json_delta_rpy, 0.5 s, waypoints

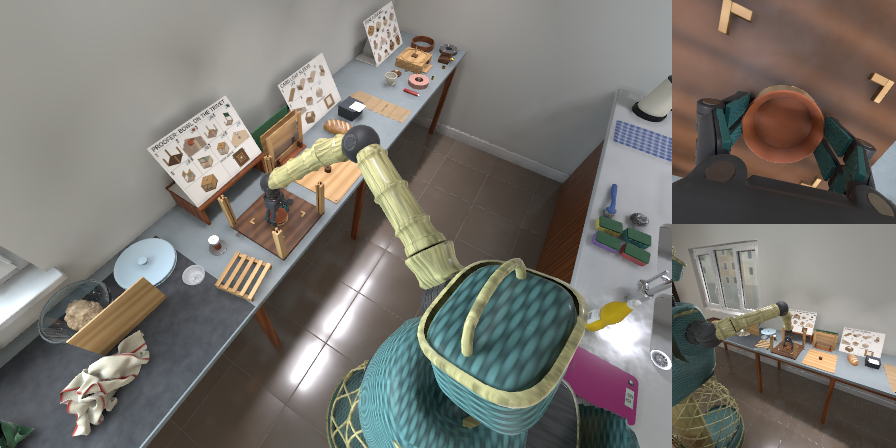R 835 -476 38, 0 0 -100, 0 100 0, 91. Base. Camera 227 161 1237, 24 -50 -83, -89 -46 2

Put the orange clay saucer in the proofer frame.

{"arm": {"position": {"x": -0.5, "y": 0.2, "z": -2.5}, "rotation": {"roll": 0.1, "pitch": 0.0, "yaw": 0.0}, "grip": 0.98}}
